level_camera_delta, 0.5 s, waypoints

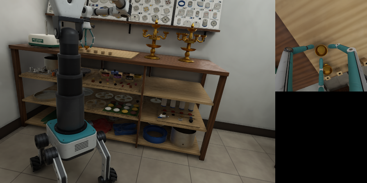R -446 171 1607, 0 100 0, 39 0 -92, 61, tips 0 -36 199, 32 18 200, -32 19 199. Base. Camera 1016, 3 33 94, 100 -10 0

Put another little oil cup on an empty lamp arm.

R501501501500500500501t500500500i500500500m500500500 B500500500
